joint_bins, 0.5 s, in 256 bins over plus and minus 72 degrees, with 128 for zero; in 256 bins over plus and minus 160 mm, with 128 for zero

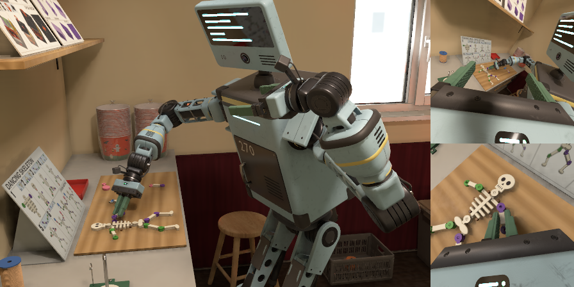R joints 86 68 -99 107 -123 23 20, 512 -294 857, 55 40 -73, 59 -81 0, 13. L joints 44 69 28 113 -39 78 -9, 335 336 1354, 30 -94 -16, -90 -33 27, 110. Torso joints 470. Base. Camera 867 1186 1528, -44 -86 -27, -89 46 -2

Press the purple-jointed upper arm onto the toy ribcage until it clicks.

124 126 129 125 125 126 129 1 128 128 128 128 128 128 128 255 128 128 128 128
